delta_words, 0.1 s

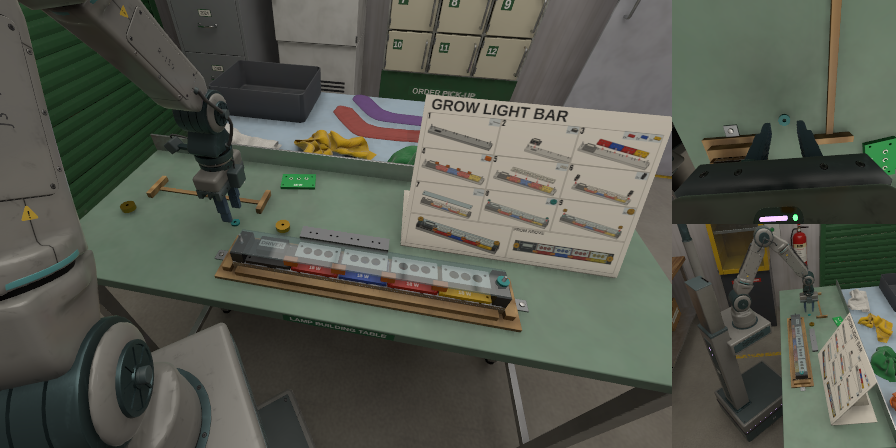R -222 467 510, 0 100 0, 20 0 98, 36. Base. Camera 509, 1 71 71, 100 -1 0

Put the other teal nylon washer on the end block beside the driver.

R down 2 B500500500
